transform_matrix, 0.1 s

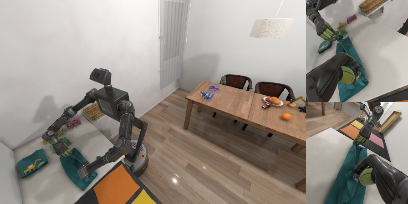R 482 -121 867, -16 5 -99, 16 99 2, 0, tips 16 42 122, 20 56 126, 5 54 124, -12 50 122, -28 52 109. L 458 142 821, -12 0 -99, 8 100 -1, 0, tips 18 -46 120, 21 -61 125, 4 -59 125, -13 -55 121, -28 -56 109. Base. Camera 537 813 1774, -67 -46 -58, -55 84 -4
right matrix: -0.974 0.160 -0.163 0.482 0.154 0.987 0.048 -0.121 0.169 0.022 -0.985 0.867; gripper: 0.000; thumb: 0.016 0.042 0.122; index: 0.020 0.056 0.126; middle: 0.005 0.054 0.124; ring: -0.012 0.050 0.122; little: -0.028 0.052 0.109
left matrix: -0.989 0.085 -0.125 0.458 0.086 0.996 0.000 0.142 0.124 -0.011 -0.992 0.821; gripper: 0.000; thumb: 0.018 -0.046 0.120; index: 0.021 -0.061 0.125; middle: 0.004 -0.059 0.125; ring: -0.013 -0.055 0.121; little: -0.028 -0.056 0.109
base: 0.000 0.000 0.000

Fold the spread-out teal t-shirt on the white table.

right matrix: -0.974 0.144 -0.172 0.489 0.139 0.989 0.044 -0.122 0.176 0.019 -0.984 0.864; thumb: 0.017 0.052 0.118; index: 0.020 0.046 0.122; middle: 0.005 0.051 0.123
left matrix: -0.987 0.085 -0.134 0.461 0.085 0.996 0.003 0.141 0.134 -0.008 -0.991 0.819; thumb: 0.018 -0.061 0.113; index: 0.020 -0.045 0.119; middle: 0.004 -0.052 0.122; little: -0.028 -0.057 0.109
